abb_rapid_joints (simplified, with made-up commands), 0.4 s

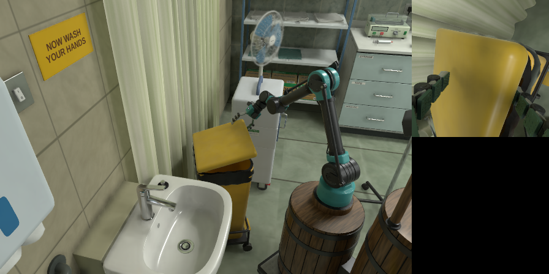R joints 8 29 133 39 77 16, 894 15 866, 32 57 -76, -37 -66 -65, 100. Camera -337 1123 1937, 67 -47 -57, -58 -81 -2
MoveAbsJ [8.4,29.3,132.5,38.7,76.7,15.8], v10, fine, tool0;
g_MoveTo 99.8;

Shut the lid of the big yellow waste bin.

MoveAbsJ [9.8,34.5,140.3,38.4,77.7,14.9], v200, fine, tool0;
g_MoveTo 99.7;
